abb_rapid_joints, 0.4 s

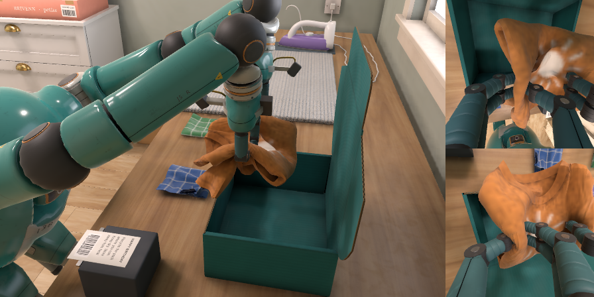R joints 151 42 -76 43 115 -104 -49, 631 -47 1001, 1 29 -96, -2 96 29, 3, tips 0 -8 142, 12 12 145, -12 13 145. L joints 148 42 -66 45 -74 109 -45, 630 59 1002, 2 -25 -97, 1 -97 25, 2, tips 0 9 143, 12 -10 144, -12 -10 144. Torso joints 230. Base. Camera 728 -644 1382, -20 83 -53, 97 23 0
T_ROB_R: MoveAbsJ [150.8,41.8,-75.7,43.2,115.2,-104.5,-48.7], vmax, fine, tool0;
T_ROB_R: g_MoveTo 2.9;
T_ROB_R: Set_thumb [0.0,-7.9,142.4];
T_ROB_R: Set_index [11.5,11.8,145.1];
T_ROB_R: Set_middle [-11.5,12.5,145.3];
T_ROB_L: MoveAbsJ [147.8,41.8,-66.2,44.8,-74.3,109.0,-45.3], vmax, fine, tool0;
T_ROB_L: g_MoveTo 1.8;
T_ROB_L: Set_thumb [0.0,9.3,142.9];
T_ROB_L: Set_index [11.5,-9.5,144.4];
T_ROB_L: Set_middle [-11.5,-9.8,143.6];
Set_torso [230.4];
Set_base [0.0,0.0,0.0];

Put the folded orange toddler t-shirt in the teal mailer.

T_ROB_R: MoveAbsJ [151.2,36.3,-76.3,32.5,112.7,-104.8,-55.3], vmax, fine, tool0;
T_ROB_R: g_MoveTo 0.0;
T_ROB_R: Set_thumb [0.0,14.3,128.6];
T_ROB_R: Set_index [11.5,-8.8,135.3];
T_ROB_R: Set_middle [-11.5,-8.6,135.3];
T_ROB_L: MoveAbsJ [148.3,39.5,-67.4,38.3,-76.5,108.2,-50.6], vmax, fine, tool0;
T_ROB_L: g_MoveTo 0.0;
T_ROB_L: Set_thumb [0.0,-14.5,128.3];
T_ROB_L: Set_index [11.5,8.3,136.0];
T_ROB_L: Set_middle [-11.5,6.4,136.1];
Set_base [0.0,0.1,0.0];
